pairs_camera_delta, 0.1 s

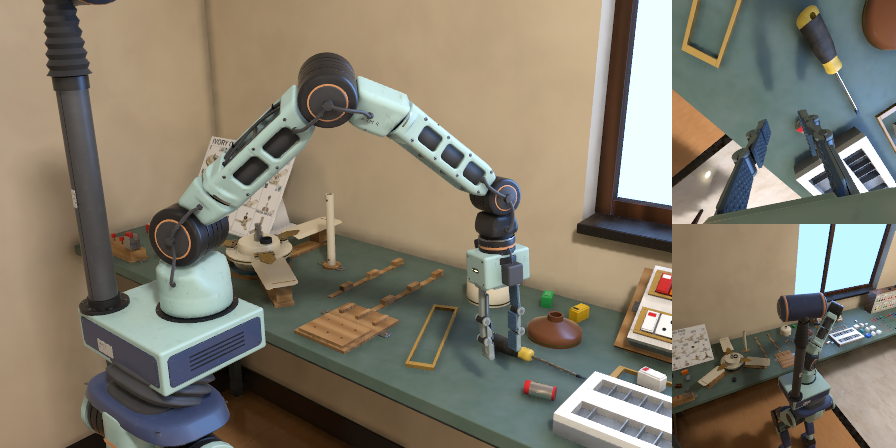R 304 218 1220, 11 96 26, 91 -20 36, 46. Base. Camera 689, -3 -95 -31

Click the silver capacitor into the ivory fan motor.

position x=+12 y=+5 z=-5 rotation rx=-6.4 ry=-7.8 rz=-8.3
